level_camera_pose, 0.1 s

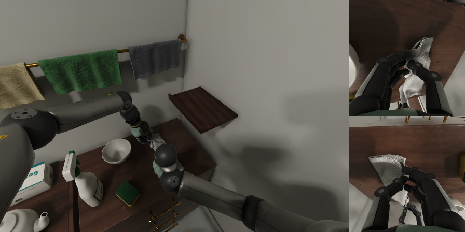R -50 639 331, -10 95 29, -85 7 -52, 2, tips 0 -8 146, 23 -2 145, 0 12 149, -23 -2 145. L -153 637 510, 20 97 12, 85 -24 46, 2, tips 0 11 146, 23 0 145, 0 -9 149, -23 1 145. Base. Head -8 42. Camera 707, 0 67 74, 100 0 0
R488660333490595529415507448002t500500500i500500500m500500500r500500500 L462659377520597512585476546002t500500500i500500500m500500500r500500500 B500500500 E500500

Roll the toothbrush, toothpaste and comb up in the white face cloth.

R488660333491595529415507448000t500512495m500488496 L462659377520597512585476546000t500489495m500511495
